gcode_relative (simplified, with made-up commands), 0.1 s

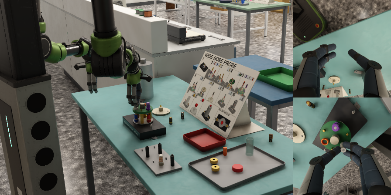R 399 88 890, -1 -1 -100, -87 -50 1, 3, tips 0 -11 145, 12 10 147, -12 9 147. L 373 392 885, 0 -1 -100, 64 77 0, 30, tips 0 24 145, 12 -23 146, -12 -22 146. Base. Camera -549 -1254 1511, 56 75 -34, 79 -61 -5

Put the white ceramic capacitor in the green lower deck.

T1 G91 G1 X0.0 Y0.0 Z0.0 A0.0 B0.0 C0.0 S16.0
T1 M100 (thumb) 0.0 -3.1 -0.1
T1 M100 (index) 0.0 1.7 0.1
T1 M100 (middle) 0.0 2.5 0.1
T2 G91 G1 X0.0 Y0.0 Z0.0 A0.0 B0.0 C0.0 S29.9
